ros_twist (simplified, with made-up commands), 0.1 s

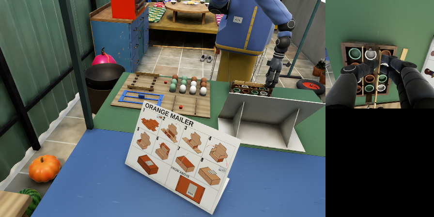R 585 268 933, 13 0 -99, 96 25 12, 0, tips 0 -12 176, 15 9 177, -15 8 177. Base. Camera 1977 146 1604, -75 -32 -59, -42 91 3

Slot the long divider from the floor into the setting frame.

twist: {linear: {x: 0.002, y: 0.000, z: -0.075}, angular: {x: 0.00, y: 0.00, z: 0.00}}
gripper: {position: 0.000}
thumb: {thumb_x: 0.000, thumb_y: 0.000, thumb_z: 0.000}
index: {index_x: 0.000, index_y: 0.000, index_z: 0.000}
middle: {middle_x: 0.000, middle_y: 0.000, middle_z: 0.000}
cmd_vel: {linear: {x: 0.000, y: 0.000}, angular: {z: 0.00}}
